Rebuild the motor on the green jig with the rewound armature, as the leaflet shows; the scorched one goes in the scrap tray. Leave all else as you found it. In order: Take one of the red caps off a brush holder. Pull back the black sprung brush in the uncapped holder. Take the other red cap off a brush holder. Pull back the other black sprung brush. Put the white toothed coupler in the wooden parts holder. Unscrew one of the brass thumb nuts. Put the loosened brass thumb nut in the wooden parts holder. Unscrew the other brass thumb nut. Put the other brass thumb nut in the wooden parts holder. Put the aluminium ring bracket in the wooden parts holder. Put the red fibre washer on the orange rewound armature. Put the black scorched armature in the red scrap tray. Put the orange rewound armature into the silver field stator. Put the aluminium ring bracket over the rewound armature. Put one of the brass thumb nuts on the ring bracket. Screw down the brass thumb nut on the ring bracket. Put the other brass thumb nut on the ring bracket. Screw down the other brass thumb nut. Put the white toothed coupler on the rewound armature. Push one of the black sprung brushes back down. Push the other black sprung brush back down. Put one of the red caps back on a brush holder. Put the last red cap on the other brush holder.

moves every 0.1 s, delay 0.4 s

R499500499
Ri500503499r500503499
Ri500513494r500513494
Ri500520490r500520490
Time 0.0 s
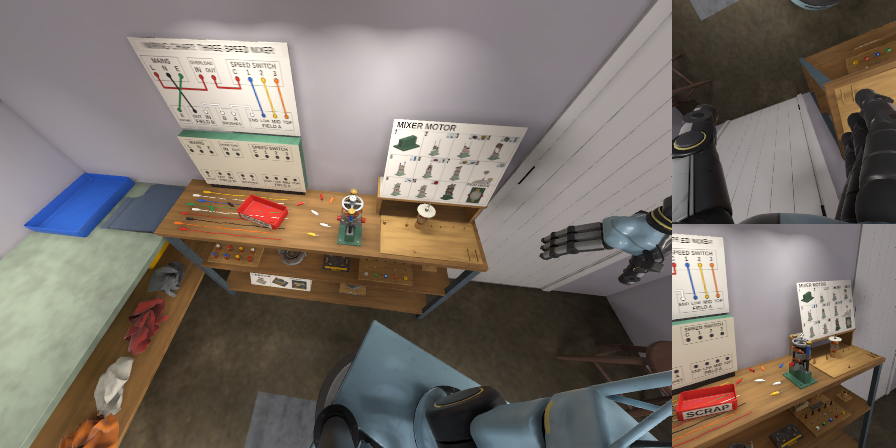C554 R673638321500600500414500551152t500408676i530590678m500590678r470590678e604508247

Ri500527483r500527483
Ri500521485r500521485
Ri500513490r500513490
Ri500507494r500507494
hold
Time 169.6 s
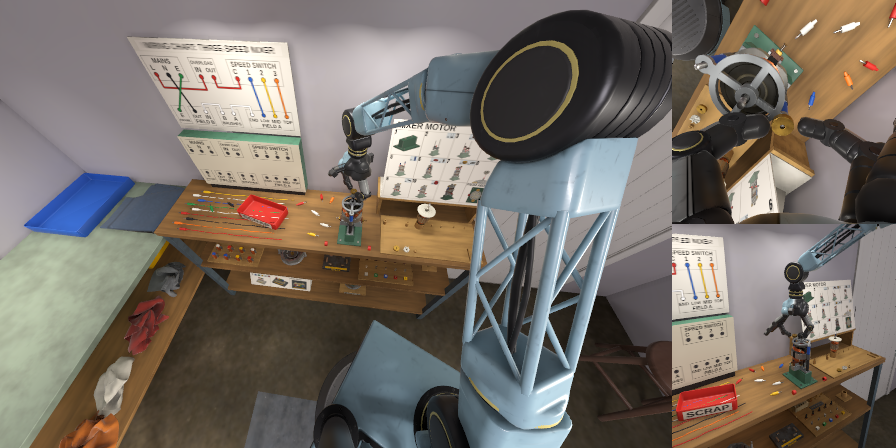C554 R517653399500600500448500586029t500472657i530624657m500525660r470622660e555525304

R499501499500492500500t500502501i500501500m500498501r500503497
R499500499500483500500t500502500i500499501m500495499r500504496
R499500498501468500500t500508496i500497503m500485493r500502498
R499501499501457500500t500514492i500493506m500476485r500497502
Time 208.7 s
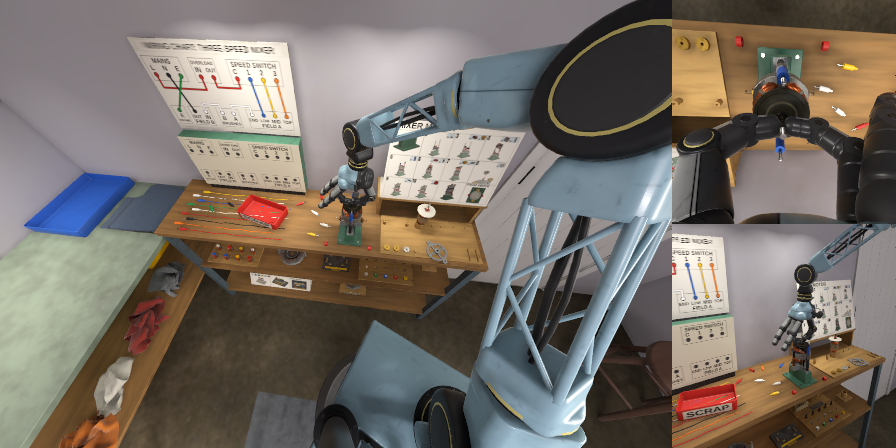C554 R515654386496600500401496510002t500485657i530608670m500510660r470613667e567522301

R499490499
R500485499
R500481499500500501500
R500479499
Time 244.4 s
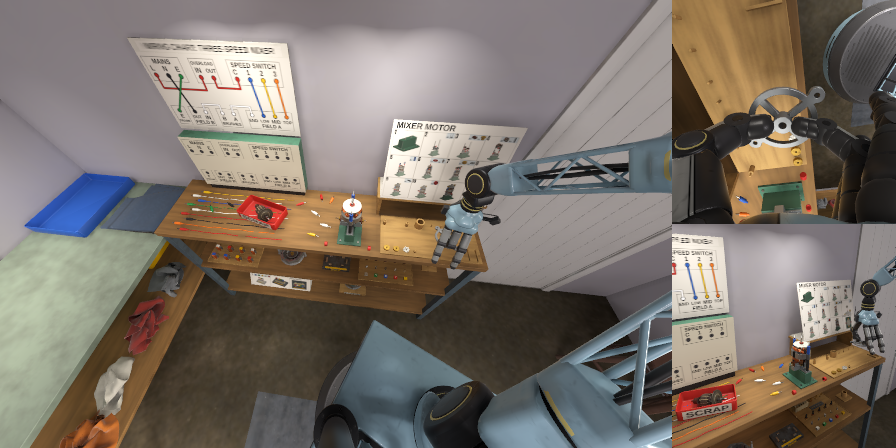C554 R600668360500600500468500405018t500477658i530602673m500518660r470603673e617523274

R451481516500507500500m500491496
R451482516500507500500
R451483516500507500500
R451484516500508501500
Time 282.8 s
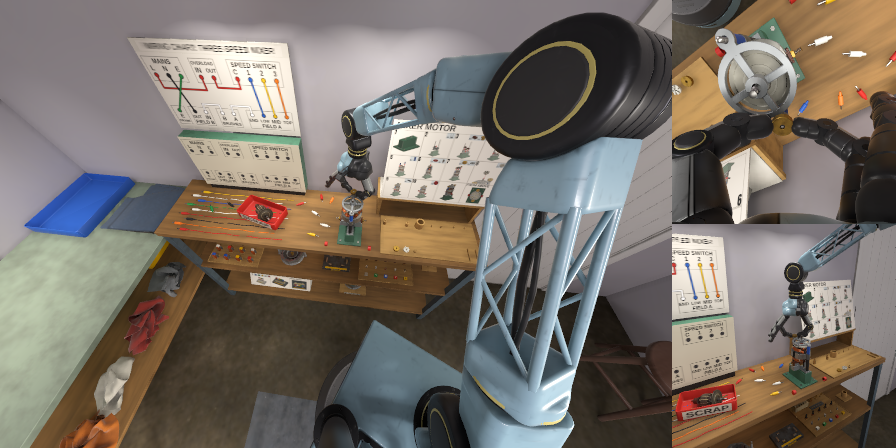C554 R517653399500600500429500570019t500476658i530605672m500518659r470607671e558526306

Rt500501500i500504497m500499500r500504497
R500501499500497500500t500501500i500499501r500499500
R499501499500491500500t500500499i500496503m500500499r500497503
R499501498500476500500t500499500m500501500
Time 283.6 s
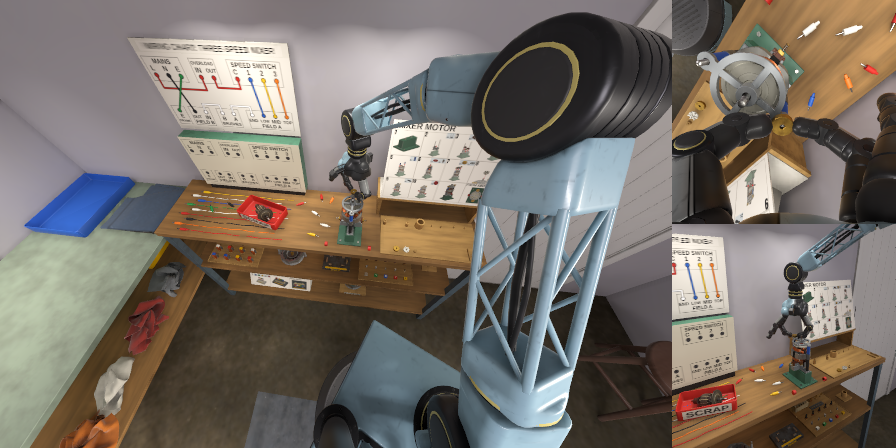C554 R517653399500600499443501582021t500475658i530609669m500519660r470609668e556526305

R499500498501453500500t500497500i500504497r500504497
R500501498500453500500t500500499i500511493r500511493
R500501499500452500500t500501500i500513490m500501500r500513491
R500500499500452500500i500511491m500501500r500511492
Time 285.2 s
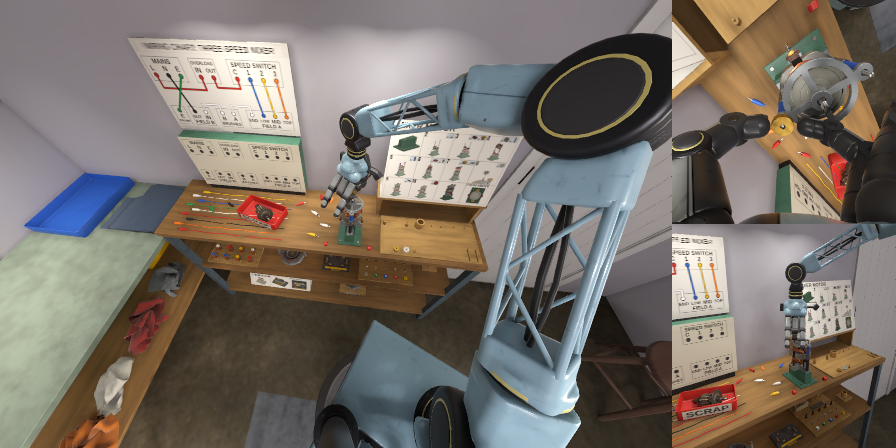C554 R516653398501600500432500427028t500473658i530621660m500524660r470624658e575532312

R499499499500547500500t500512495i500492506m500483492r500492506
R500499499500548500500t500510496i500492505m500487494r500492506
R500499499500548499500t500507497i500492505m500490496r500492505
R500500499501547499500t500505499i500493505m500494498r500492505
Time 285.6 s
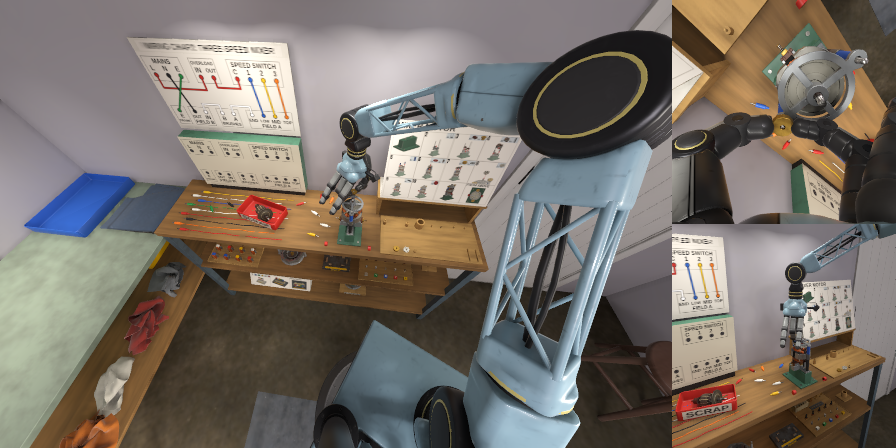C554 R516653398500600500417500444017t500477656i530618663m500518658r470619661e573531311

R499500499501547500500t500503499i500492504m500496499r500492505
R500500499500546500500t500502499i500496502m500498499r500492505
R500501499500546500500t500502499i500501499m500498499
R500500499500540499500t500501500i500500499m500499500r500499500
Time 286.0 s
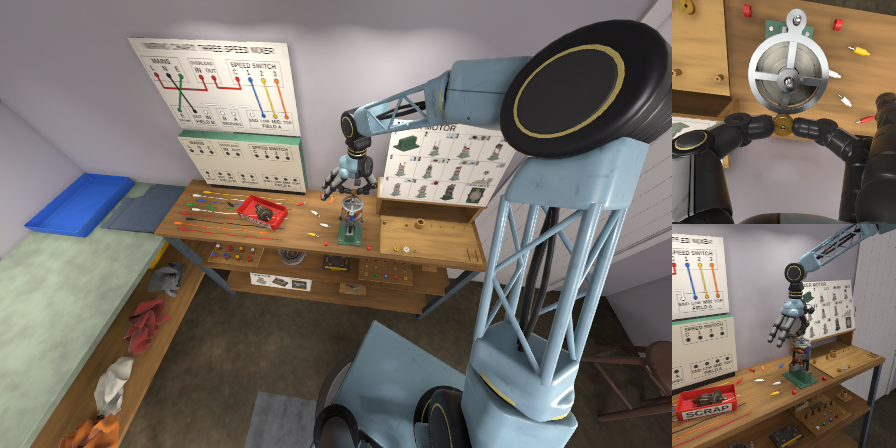C554 R517653398500600499401500512018t500478657i530608670m500518659r470610668e565528309

R500500499500523499500i500502498r500504497
R500501500500507500500t500501500i500505497m500499500r500508495
Ri500509495r500510494
Rt500501500i500509494m500500499r500510494
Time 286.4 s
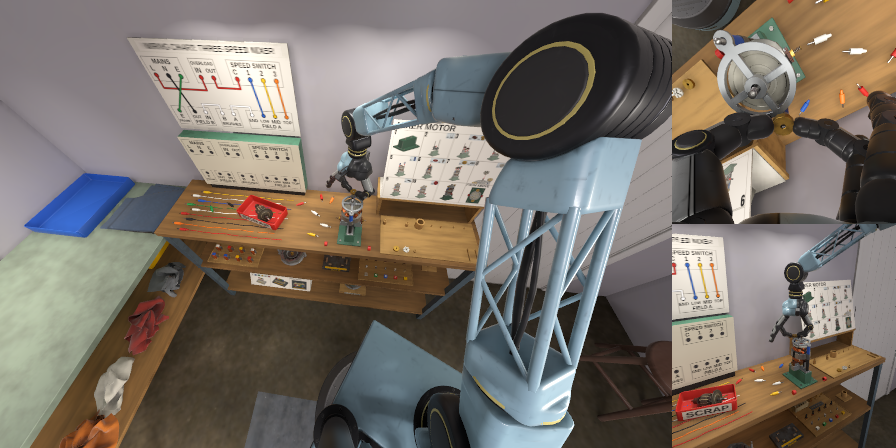C554 R517653398500600500431500573019t500477657i530602673m500519659r470600674e558526306

R499501499i500504498m500500499r500504498
R499501499500496500500t500501500i500497502m500499500r500496502
R499500499500489500500t500499500i500494504m500500501r500493504
R499500499500473500500m500501500
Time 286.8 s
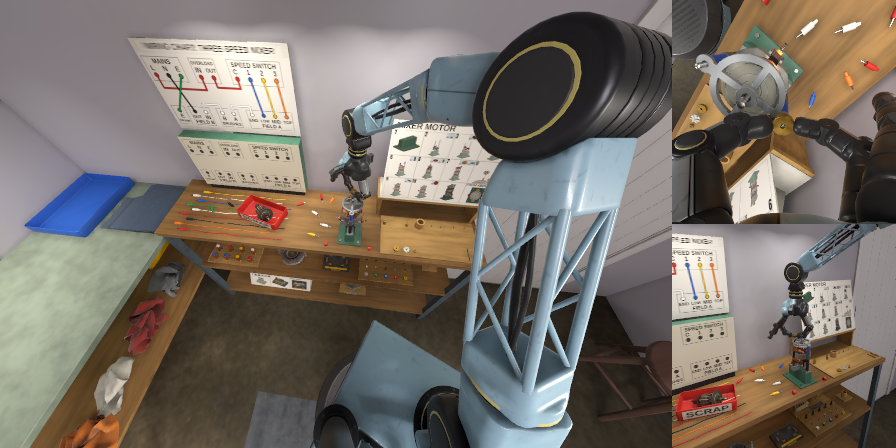C554 R517653399500600500448500585020t500476658i530607670m500520660r470607670e556525305

R499501499500459500500t500499500
R500501499500452500500t500499500m500502500
R500501499500452500500t500496499m500504500
R499500498500452500500i500499500
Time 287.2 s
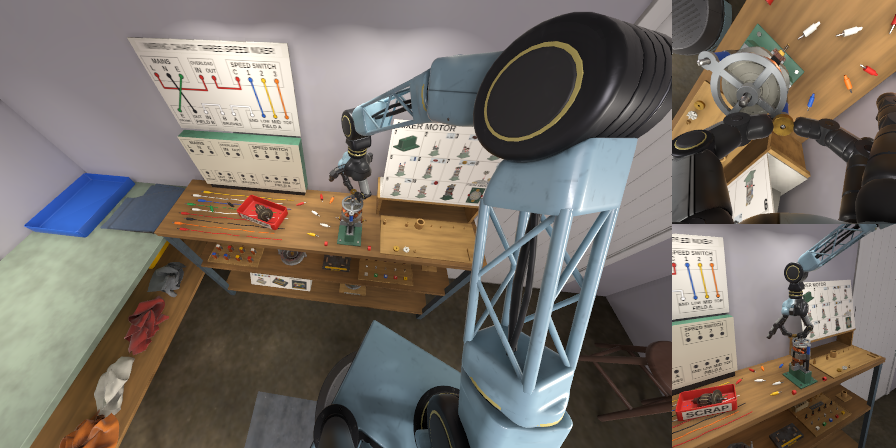C554 R517653399500600500441500581021t500476658i530608669m500520660r470607670e557525305

R499500498500452501500t500498500i500505497m500503500r500505497
R500501498500453501500i500512492r500512493
R500501499500453500500i500514490r500513491
R499500498500452500500i500511491r500511492
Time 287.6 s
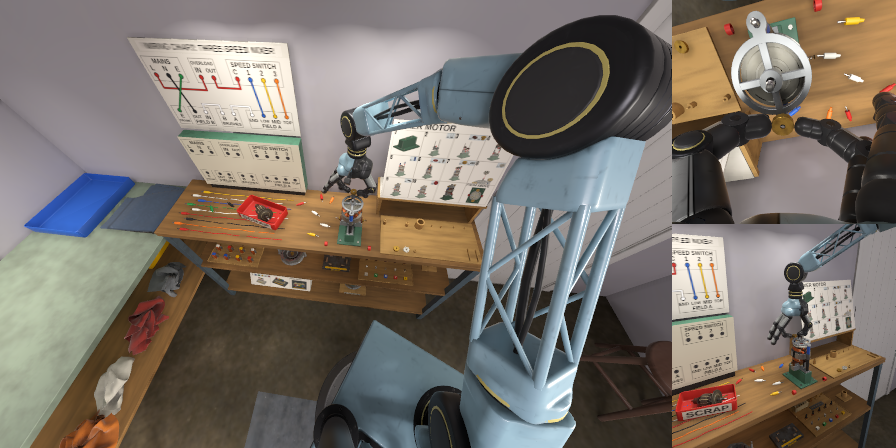C554 R517653398500600500404500528026t500474658i530606671m500523660r470606670e563527308

R499500498500458500500i500508494r500505496
R501500499501477500500i500505496
R500501499500493500500r500505496
Rr500503497
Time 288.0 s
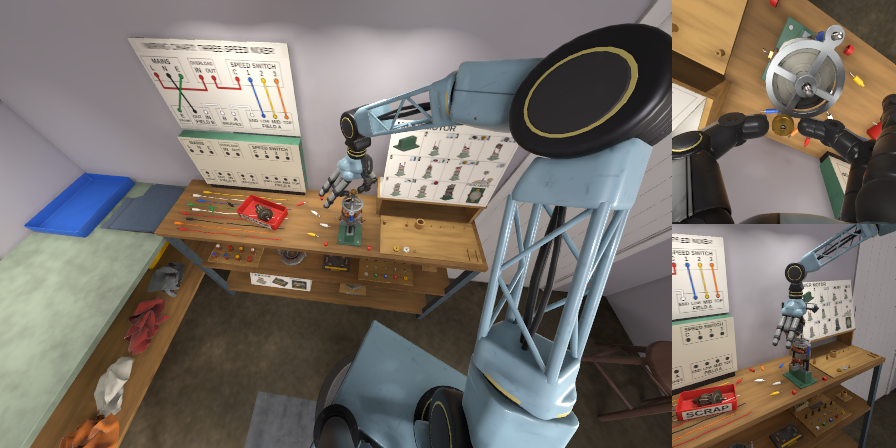C554 R516653398500600500409500458030t500472658i530616664m500525660r470617663e571530310

Rr500502498
Rr500503497
hold
Rt500501500r500503497
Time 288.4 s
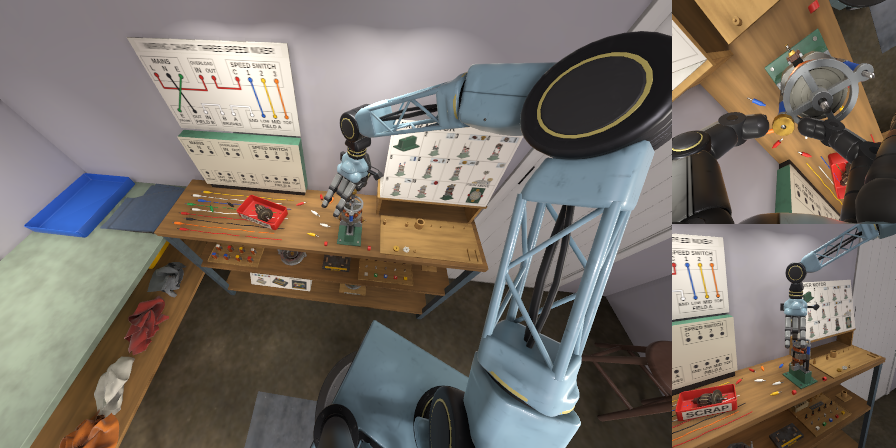C554 R517653398500600500432500427031t500472658i530624657m500525660r470622659e575532312

R500500499501502500500t500504500m500496500
R499500499501504500500t500505500m500495500
R499500498500506500500t500503499i500499501m500495498r500503497
R500501499500508500500t500511495i500496503m500483491r500500499
R500501499500521500500t500519489i500493506m500473482r500497502
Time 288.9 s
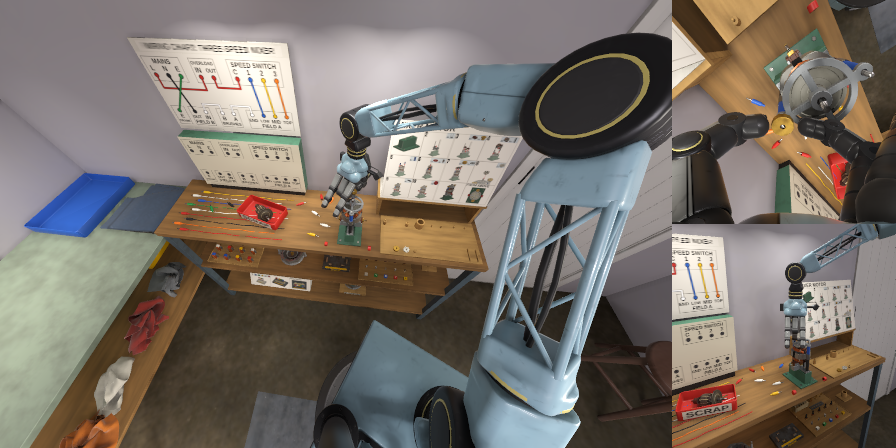C554 R517653398500600500432500427030t500472658i530624657m500525660r470622660e575532312

R500500499500537500500i500492506m500475484r500494505
R499499499500546500500t500515493i500492506m500478489r500494504
R499499499500548500500t500512495i500492506m500483492r500496503
R499499499500548500500t500509496i500492505m500486494r500497502
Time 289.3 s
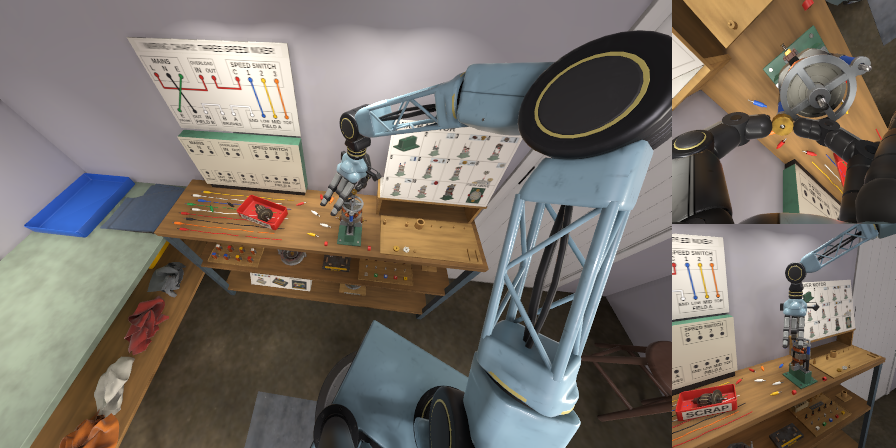C554 R516653398500600500426500433019t500476657i530623659m500519658r470619662e574531311

R500499499500547499500t500507497i500492505m500490496r500495503
R500500499500546499500t500504498i500492505m500494498r500497502
R500500499500546500500t500503499i500492505m500496499r500497502
R500500499500546500500t500502499i500492505m500498499r500497502
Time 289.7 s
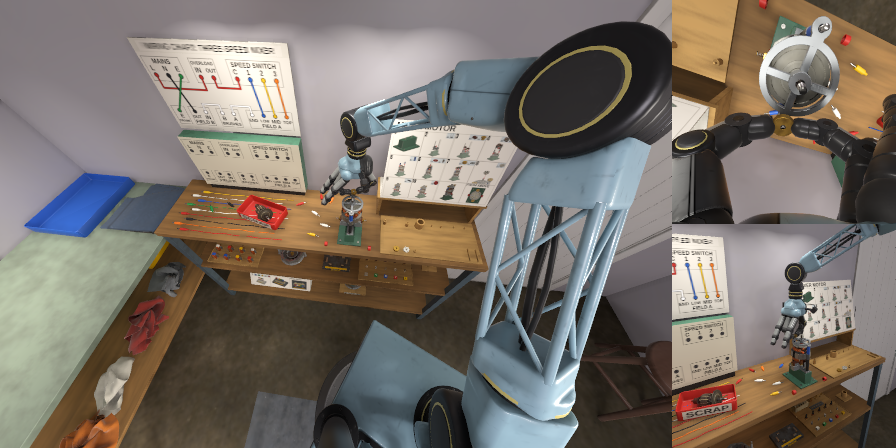C554 R516653398500600500401500489017t500478657i530613666m500518658r470611668e567529309

R500500499500544499500t500502499i500496502m500499499r500499500
R499501499500529499500t500501500i500500499m500499500r500503498
R499501499501511500500i500505497m500499500r500505497
Ri500509495r500504497
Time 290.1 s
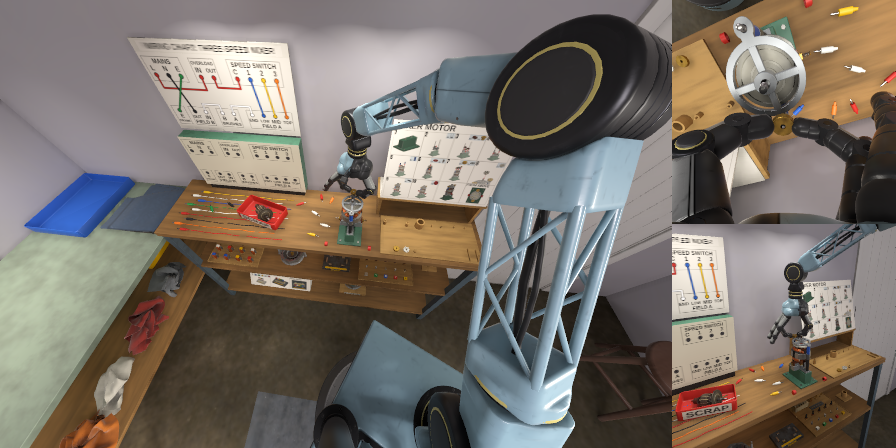C554 R517653398500600499417500555018t500477657i530603672m500519659r470607671e560526307

Ri500509495r500505496
Rr500505496
Rr500501499
R500500499500497500500t500501500i500499501m500499500r500498502
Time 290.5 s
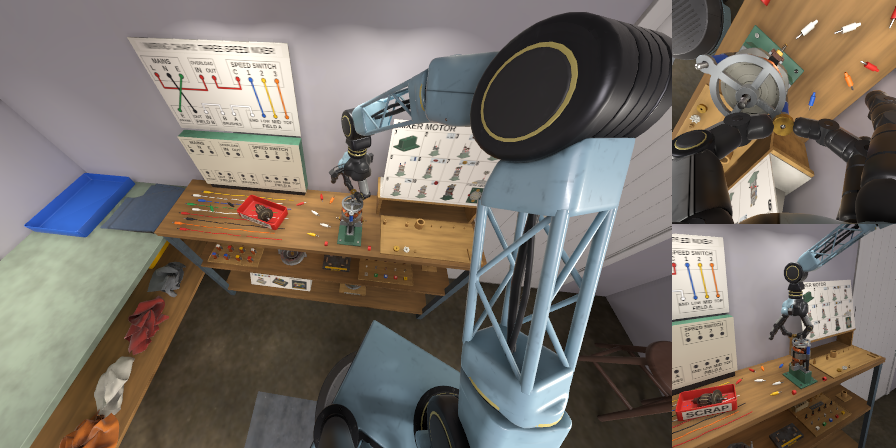C554 R517653399500600500448500585020t500476658i530601673m500520659r470609670e555525305

R499500499500493500500t500499500i500497502m500501500r500497503
R499501499500478500500
R499501499500462500500t500499500m500501500
R500501499500454500500t500499500m500502500
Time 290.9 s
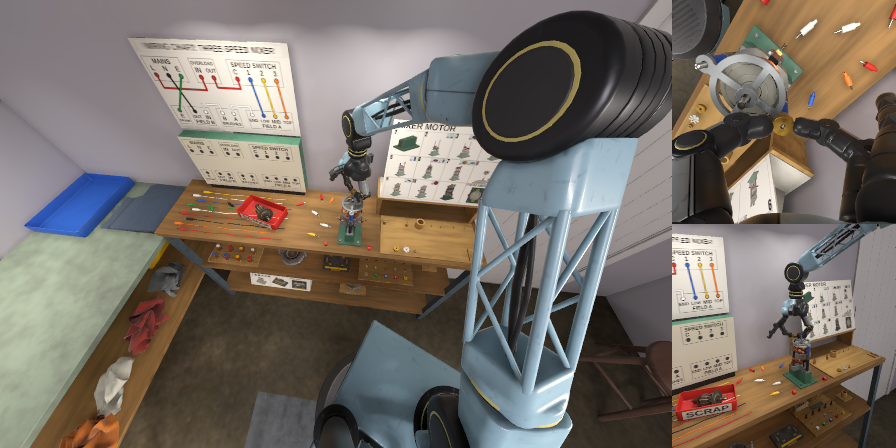C554 R517653399500600500448500585020t500476658i530609669m500520659r470613666e555525305

R500500499500452500500t500497500m500503500
R499500499500452500500t500496500m500503500
R499500498500452500500t500497500i500502499r500501499
R500501498500452500500t500499500i500510493m500502500r500507495
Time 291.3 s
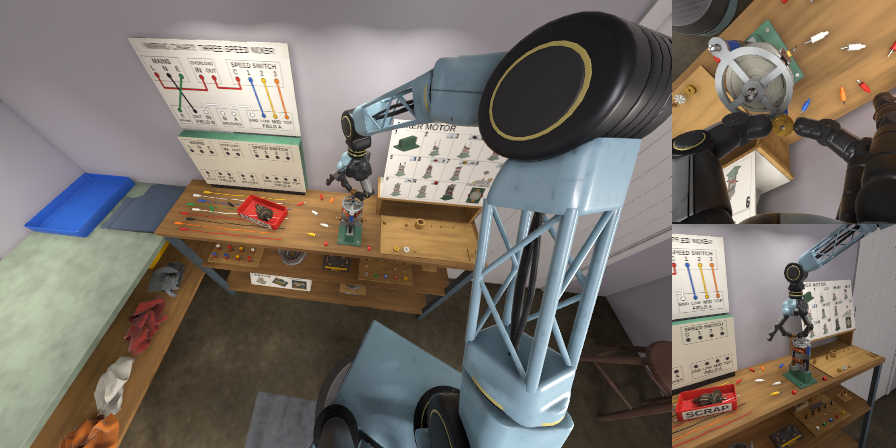C554 R517653398500600500429500571023t500475658i530607670m500521659r470610669e559526306

R500501498500453500500i500513490r500508494e524513512
R500501499500453500500i500513490r500509493
R500501499500455501500i500509493r500508493
R499500499500470501500i500505496r500508493
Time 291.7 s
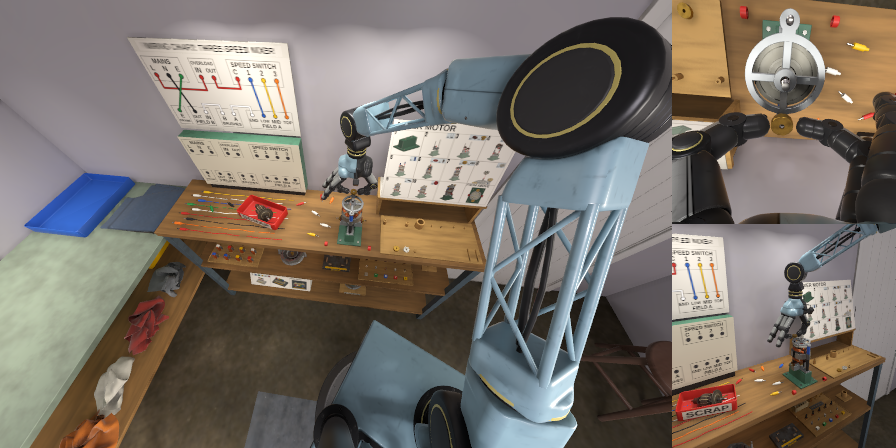C554 R516653398500600500400500498029t500472658i530607670m500524660r470609669e566528309

Ri500502498r500505496
Ri500501499r500505496
Ri500501499r500504496
Rt500502500i500501499m500499501
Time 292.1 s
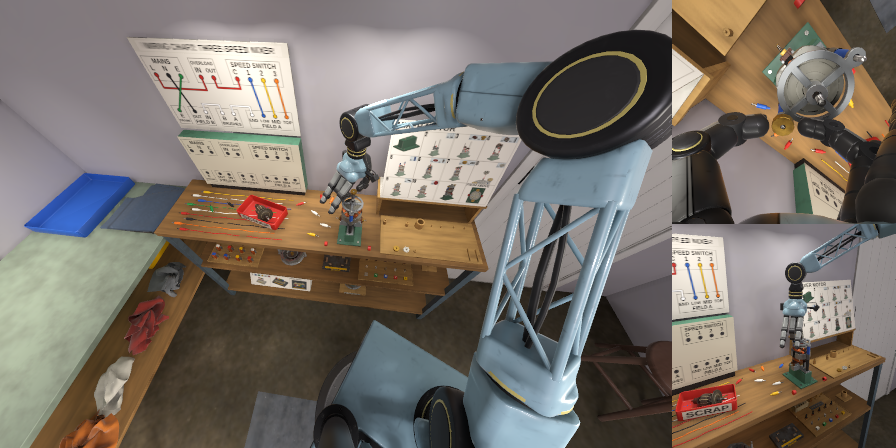C554 R516653398500600500425500434030t500472658i530622659m500525660r470618663e575532312

R500500498500502500500t500505500m500496501r500502498
R500501498500504500500t500502500m500499500
R500501499500506500500t500506498i500498502m500491496r500502498
R499500499500510500500t500513493i500494505m500479488r500499501
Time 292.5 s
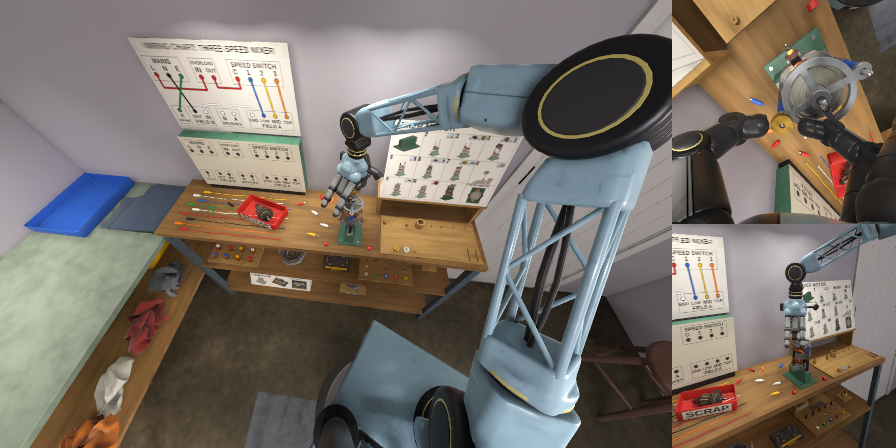C554 R516653398500600500432500427030t500472658i530624658m500525660r470623659e576532312

R499500499501524499500t500520488i500493506m500470480r500495504
R499500499501539499500t500517490i500492506m500475484r500492506
R499499499500547500500t500515493i500492506m500479489r500491507
R500499499500548500500t500512495i500492506m500483493r500492506
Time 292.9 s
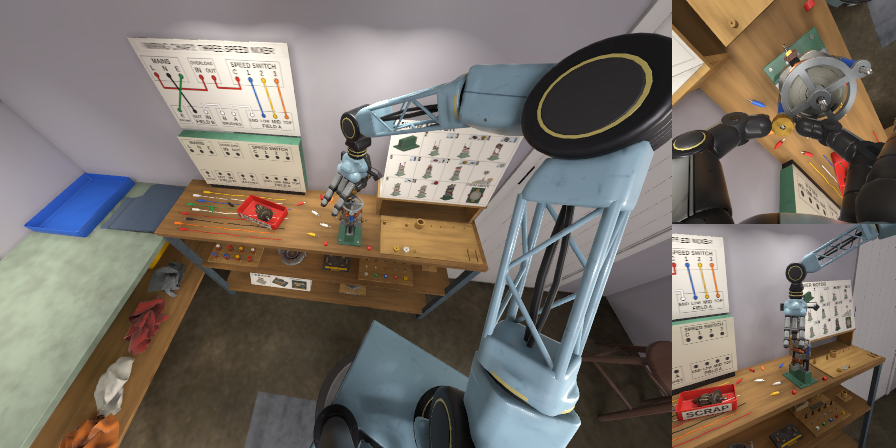C554 R517653398500600500428500431024t500475658i530624657m500522659r470621660e575532312

R500499499500548500500t500510496i500492505m500486495r500493505
R499499499500547499500t500507497i500492505m500490496r500497502
R500500500500547499500t500505498i500492505m500493497r500499501
R500500499500546500500t500503498i500492505m500495498
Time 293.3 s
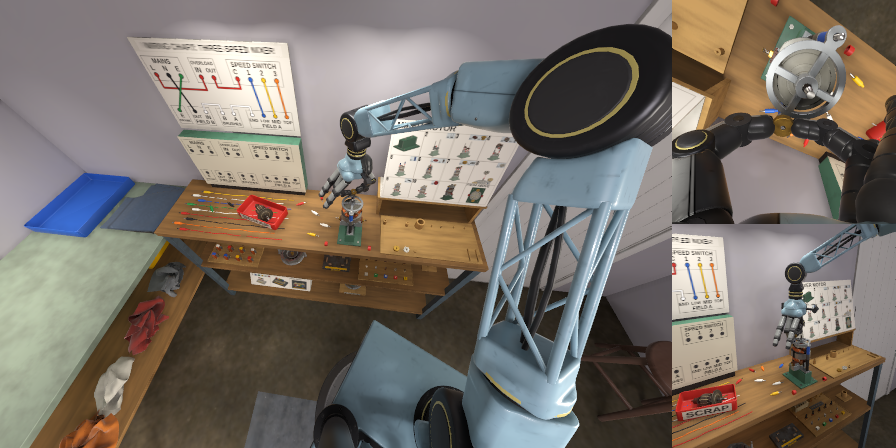C554 R517653398500600500403500474017t500478656i530615665m500518657r470613666e570529310

R500500499500546500500t500502499i500492504m500497499
R501500499500542499500t500502499i500496502m500498499r500501499
R500500499500525499500t500501500i500500499m500499500r500505497
Ri500506497r500507495
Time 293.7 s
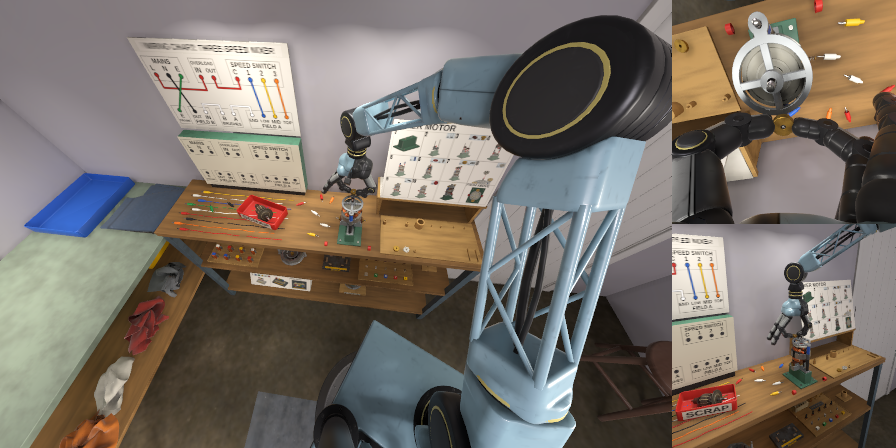C554 R516653398500600500406500535018t500478657i530606670m500519659r470608671e561527307

Ri500509495m500499500r500509493
R499501499500500500500t500501499i500511494m500500499r500509493
Ri500510494m500501500r500509493
Ri500508495r500510493
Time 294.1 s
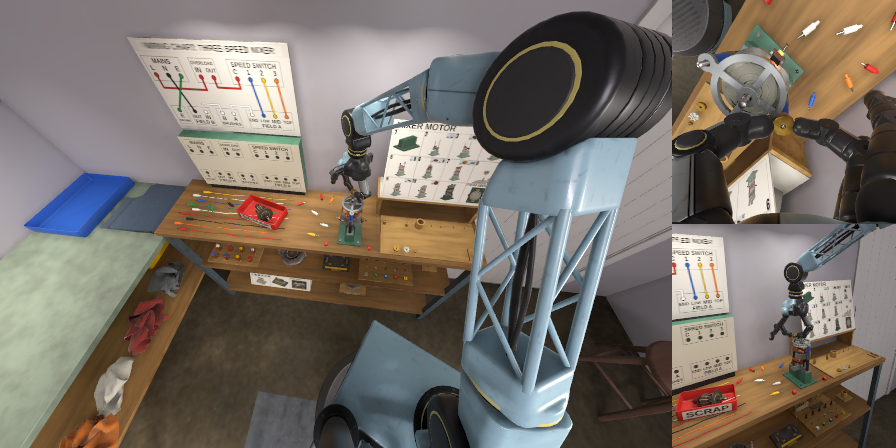C554 R517653398500600499447501585020t500477658i530599674m500520659r470606672e556525305

Rt500502499i500504497m500497499
Rt500504498i500499501m500494498r500503497
R500500499501498500500t500502499i500498501m500498499r500498501
R500500499501495500500t500499500i500499501m500501500r500496504
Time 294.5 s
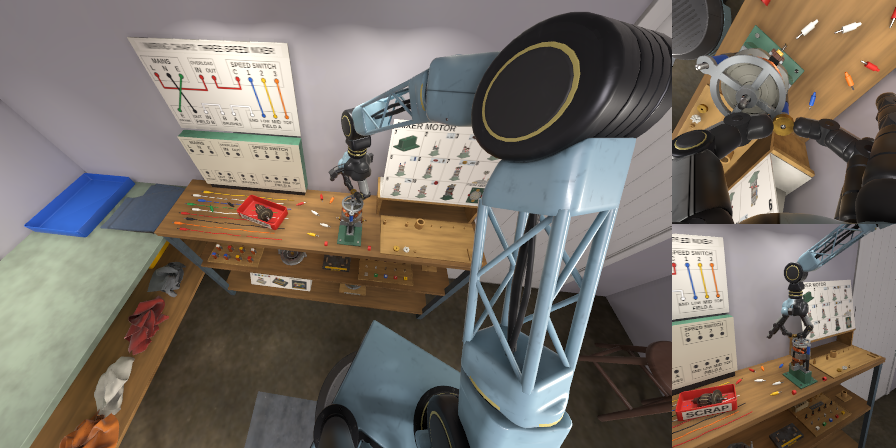C554 R517653398500600499448501585021t500476658i530611668m500520659r470611668e556525305

R500500499500482500500m500502500r500499502
R499501499500466500500t500499500m500502500r500499501
R499501499500456500500t500499500m500502500r500499501
R499500499500452500500t500498500m500502500
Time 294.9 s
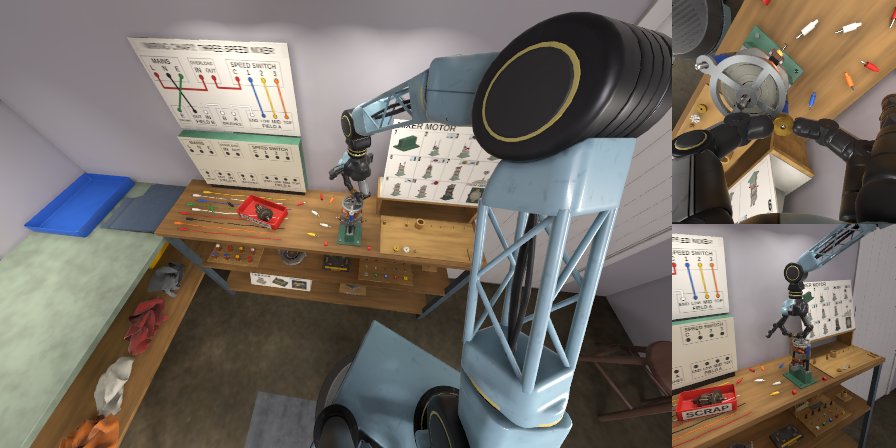C554 R517653398500600500447500585020t500477657i530613666m500519659r470616664e556525305

R499500499500452500500t500497500m500503500
R500500498500452500500t500497500m500502500
R500501498500452500500i500501499r500502499
R500501498500453500500t500499500i500506495m500501500r500506495
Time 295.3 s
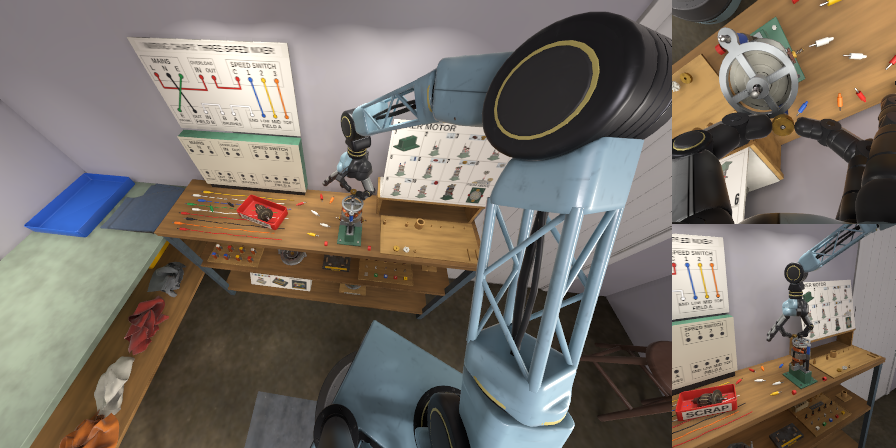C554 R517653398500600500416500554024t500475658i530613666m500522659r470613667e560526306

R499501499500453500500i500509493r500506495
R499500498500453501500i500509493r500505496
R500500498500465501500i500506495r500505496
R500500499500484500500r500505496
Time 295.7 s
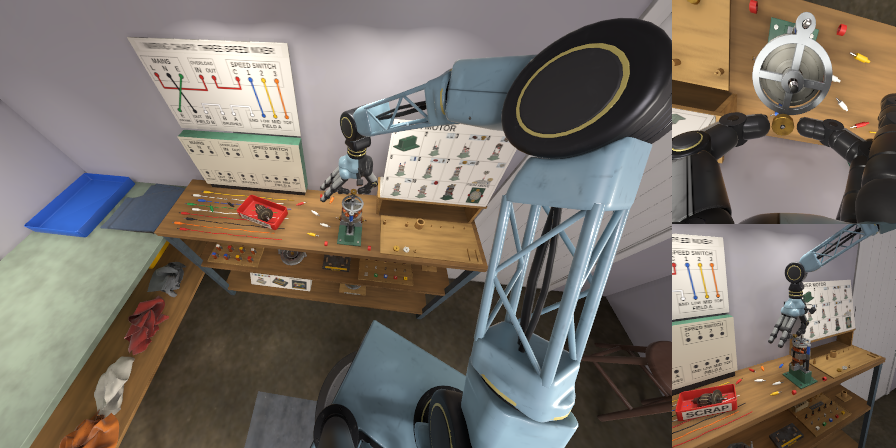C554 R516653398500600500401500485029t500472658i530613666m500524659r470614666e568529309

Rr500505496
Ri500501499r500505495
Rt500501500
R500501498500502500500t500504500m500497500
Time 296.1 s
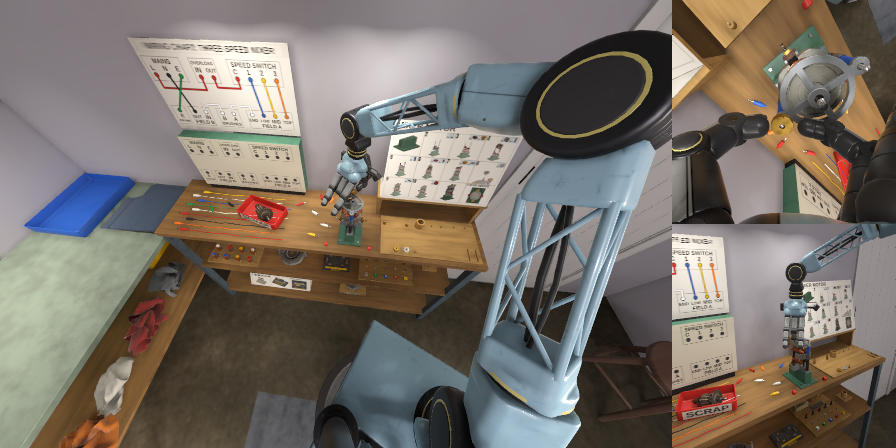C554 R517653398500600500430500429030t500472658i530623659m500525659r470618663e575531311

R500501499500503500500t500505500m500496500
R500500499500506500500t500500501m500500501
R500500499500508500500t500506498i500499500m500491496r500503497
R499500499500519500500t500514492i500497503m500478487r500500499
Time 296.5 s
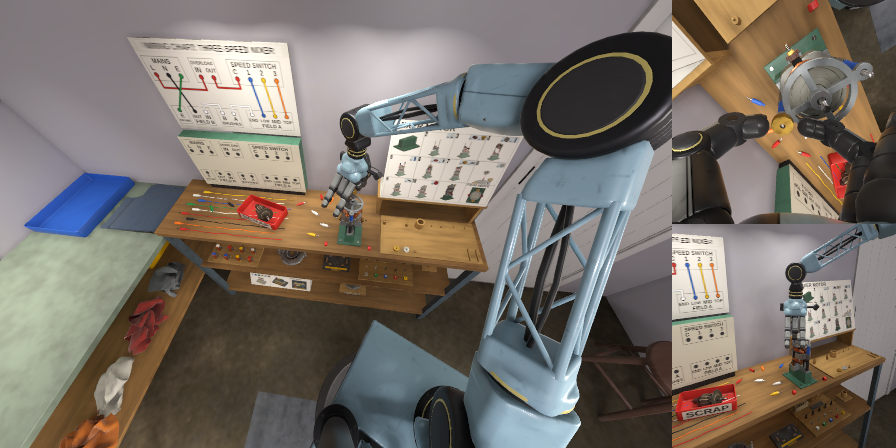C554 R516653398500600500432500427030t500472658i530624658m500525659r470620661e575532312

R499501499500535500500t500521487i500494505m500469478r500497503
R499500499500546500500t500516491i500492506m500477486r500494504
R500498499500548499500t500515494i500491506m500480491r500494504
R500499499500548499500t500512495i500492506m500483493r500493504
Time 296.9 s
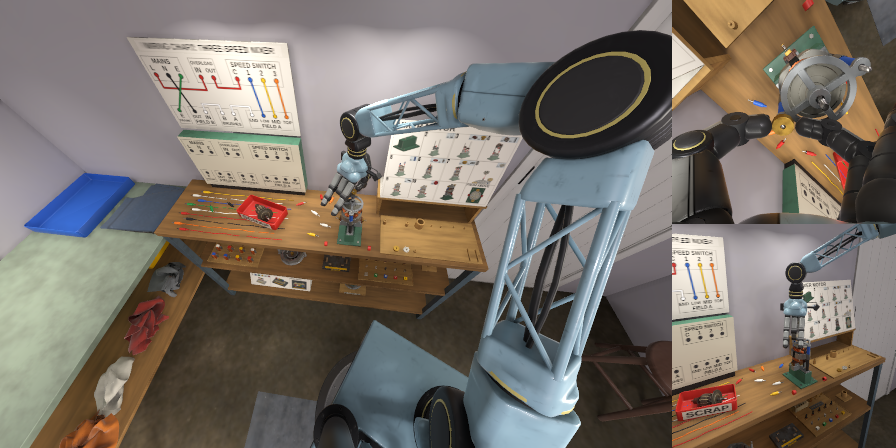C554 R517653398500600500426500432023t500475658i530622659m500521659r470619662e574531312

R500499499500548500500t500510495i500492505m500486494r500492505
R500500499500547500500t500507497i500493505m500490496r500492505
R500500499500546499500t500504498i500497502m500493498r500492505
R500500499500546499500t500503499i500498501m500496499r500494503
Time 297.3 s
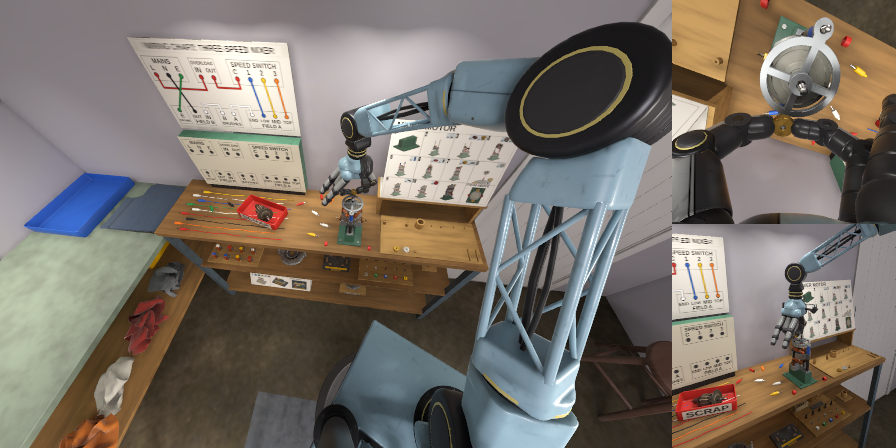C554 R517653398500600499401500487017t500478656i530612667m500518657r470612667e567529309

R500500499500545499500t500502499i500502499m500498499
R500500499500531500500t500502499i500505497m500499500r500499500
R499501499501512500500t500501499i500509494m500499500r500501499
R500501499i500509494r500505497
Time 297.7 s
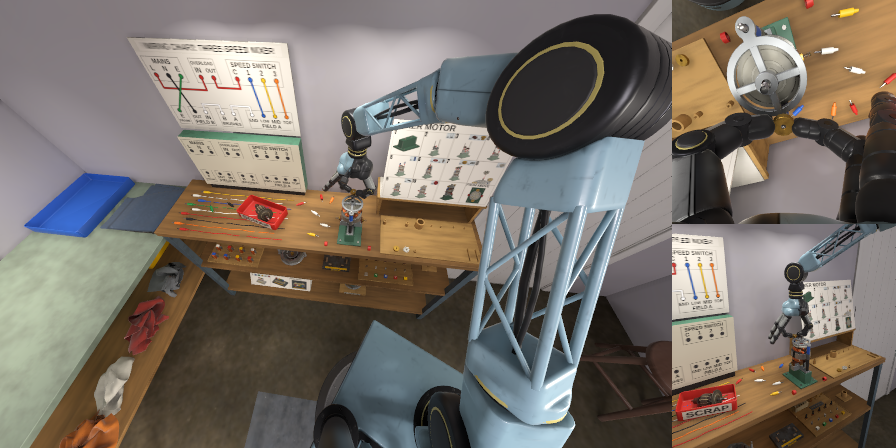C554 R517653398500600499416500554018t500478657i530606672m500519658r470602673e560526307

Rt500501500i500508494m500499500r500509495
Ri500506496
R499500499500497500500t500501500i500501500r500499500
R499500499500493500500t500500499i500497502m500500499r500494503
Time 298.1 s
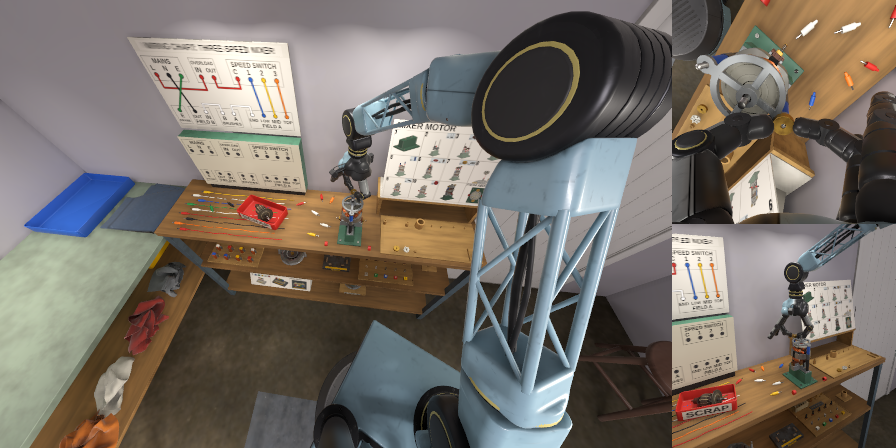C554 R517653398500600499448500585020t500477658i530606672m500520659r470599675e556525305

R499501499500480500500t500499500m500501500
R499501499500463500500r500497502
R500501499500454500500t500499500m500502500
R500500499500452500500t500498500m500503500
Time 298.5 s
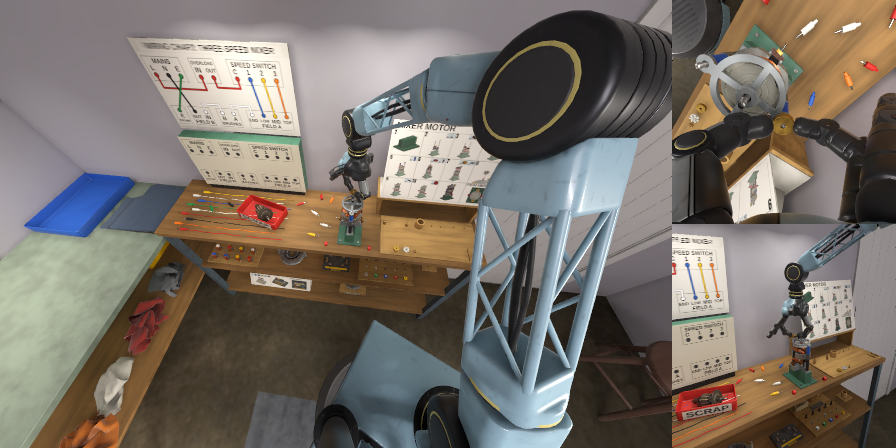C554 R517653399500600500446500584020t500476658i530611668m500520659r470606671e556525305

R499500499500452500500t500497499m500503500
R499500498500453500500i500504498r500505497
R500501498500453500500t500498500i500510493m500502500r500514491
R500501498500452500500i500509493r500516490e524512512
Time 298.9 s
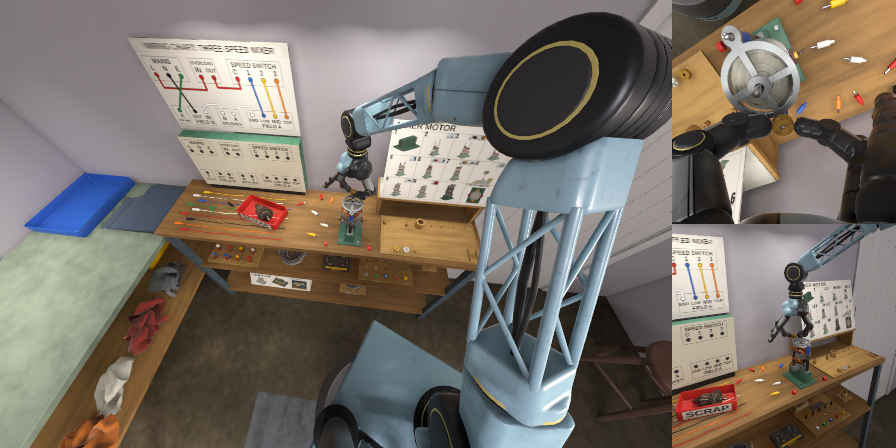C554 R517653398500600500414500551023t500475658i530608670m500521659r470601674e560526307

R500501498500452500500t500500501m500501501r500514490
R500501498500454501500i500505496r500511492
R499500499500469501500i500505496r500508494
R499500499500488500500i500505496
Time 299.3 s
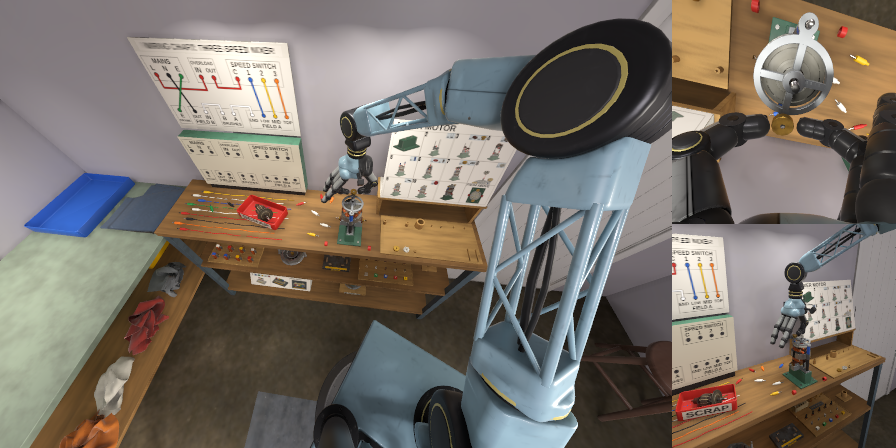C554 R516653398500600500402500482029t500472657i530612667m500524659r470606671e568529309

R499501499500498500500i500505496
Ri500505496r500501499
Ri500505495
R500500498
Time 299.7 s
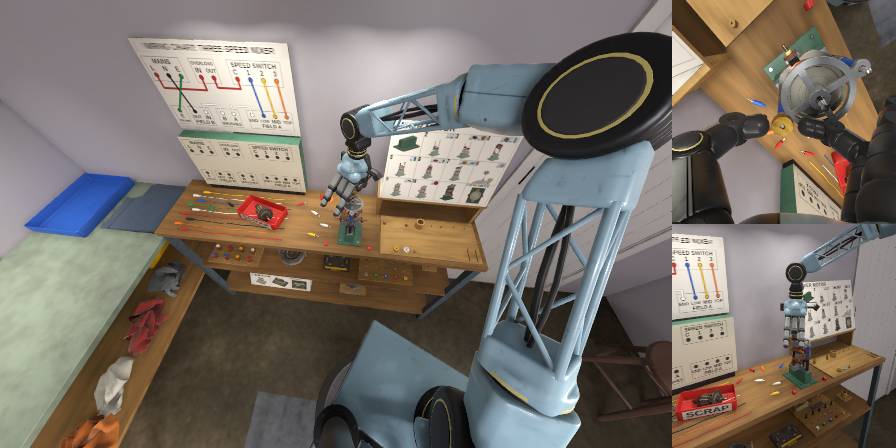C554 R517653398500600500431500428030t500472658i530617664m500525660r470623659e576532312

Rt500501500m500499500
R499500499500502500500t500504500m500496500
R500501499500504500500t500504498i500504496m500494497r500501499
R499501499500506500500t500500499i500505495m500499500
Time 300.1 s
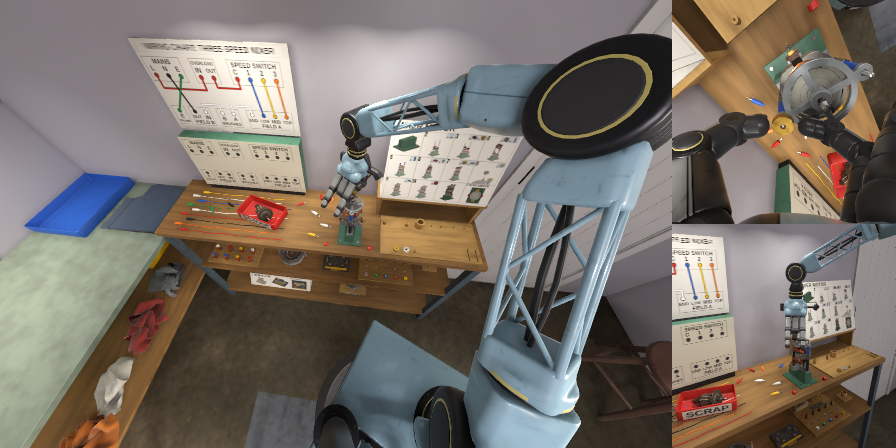C554 R516653398500600500432500427030t500472658i530621660m500526660r470624658e576532312

R499500499500508500500t500499500m500498500
R499500499500521499500t500508496i500504497m500487494r500499500
R500500499500537499500t500517492i500501500m500474485r500497503
R500500499501546500500t500521489i500496503m500470480r500493505
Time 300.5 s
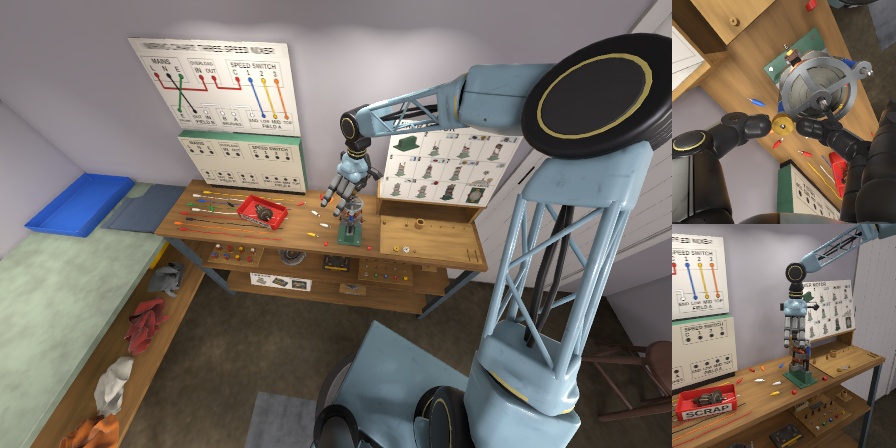C554 R517653398500600500430500429024t500475658i530619662m500522660r470623658e576532312

R500499500501548500500t500516492i500491507m500476486r500493505
R500499499500548500500t500513494i500491506m500480490r500492506
R500499499500547500500t500510496i500494504m500484493r500492505
R500499499500546499500t500506498i500497502m500489496r500492505
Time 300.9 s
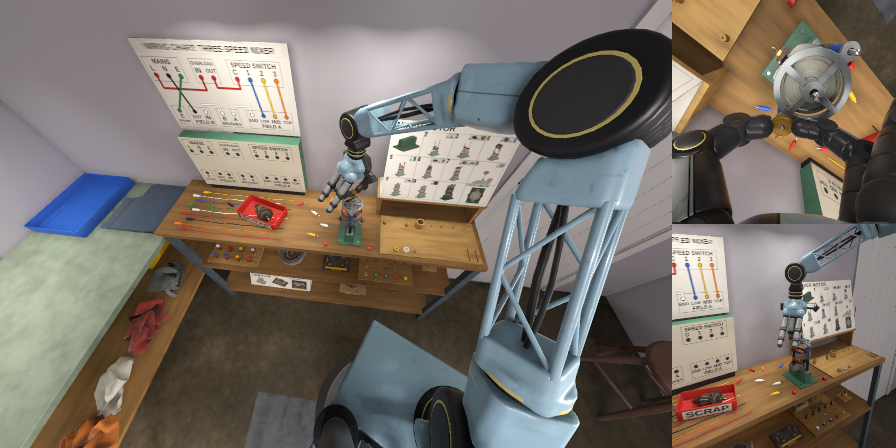C554 R516654398500600499411500454017t500477656i530621661m500517658r470619662e572530311

R500500499500546499500t500504498m500493497r500492505
R500500499500546500500t500502499i500503498m500495498r500492504
R500500499500544500500t500502499m500497499r500494503
R500501499500529500500t500501499i500505496m500498499r500498501
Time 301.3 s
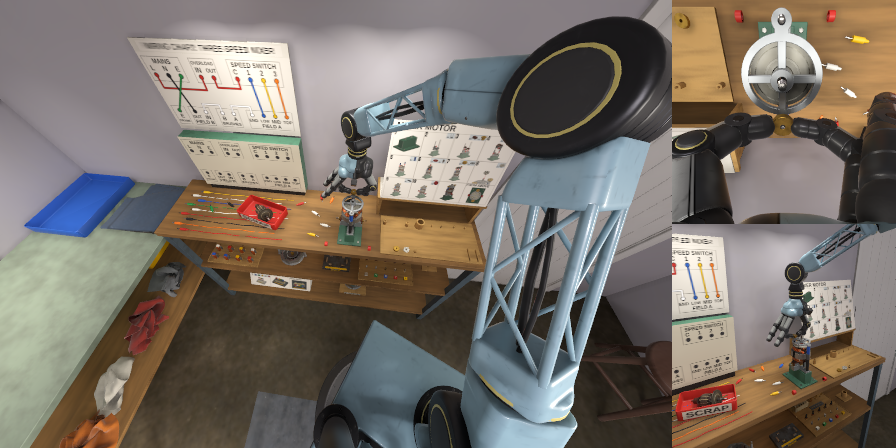C554 R517653398500600500403500524017t500478657i530606672m500518659r470610669e564527308

R500501499500511500500i500508495r500502499
Rt500501500i500509493m500499500r500506497
Ri500511492r500508495
Rt500501500i500505496m500499500
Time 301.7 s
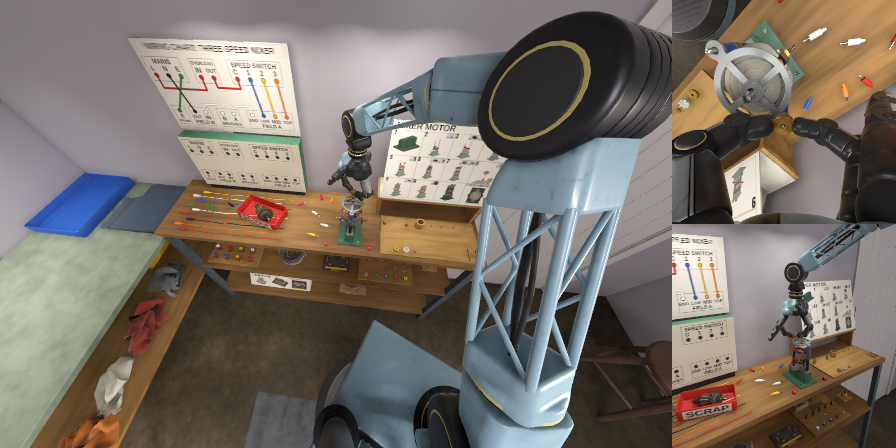C554 R517653398500600500433500575019t500477658i530604673m500519659r470601674e557525305

R500500499500497500500t500501500i500502499r500499500
R499500499500492500500t500500499i500498502m500500499r500494503
R499501499500478500500t500499500m500501500
R499501499500462500500r500497502
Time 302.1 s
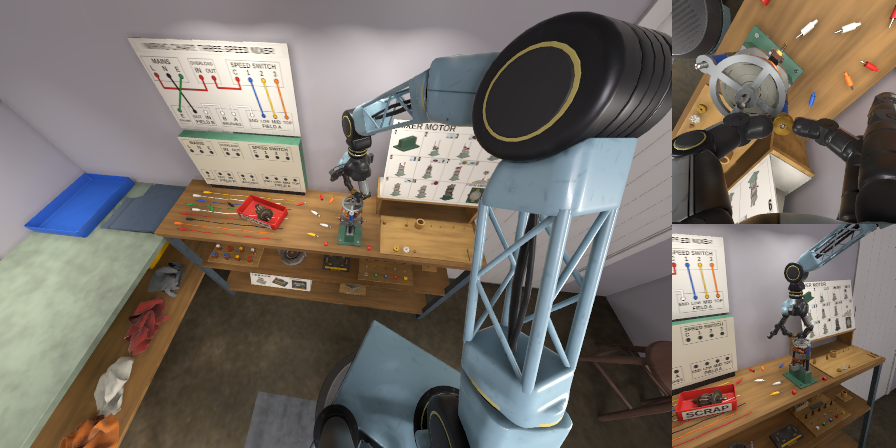C554 R517653399500600500448500585020t500476658i530609670m500519660r470605671e556525305

R500501499501454500500t500499500m500501500
R500500499501452500500t500497500m500503500
R499500498500452500500t500496499m500504499
R499500498500452500500t500497500i500506496m500504500r500506497
